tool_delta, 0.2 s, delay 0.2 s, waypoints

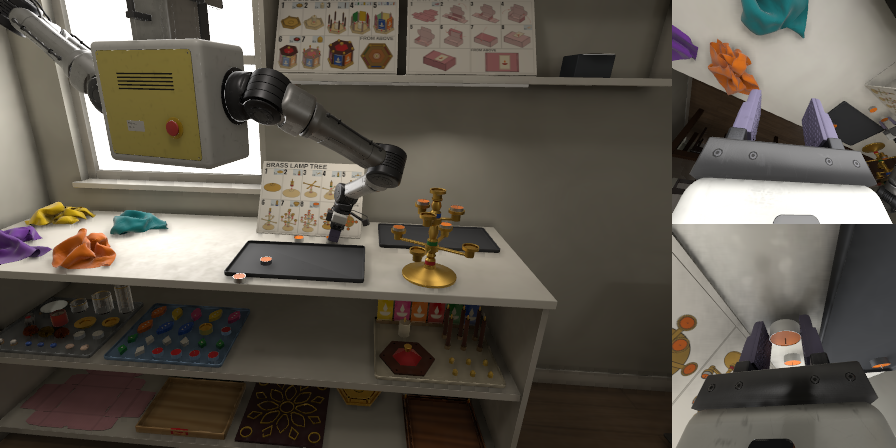R 0 541 1333, -25 97 2, -7 0 -100, 37. L -737 188 1406, 0 100 0, 95 0 31, 52. Base. Camera 570, 0 35 94, 100 -1 0

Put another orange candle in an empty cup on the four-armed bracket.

R547506424500499500496 L500501500 B500500500
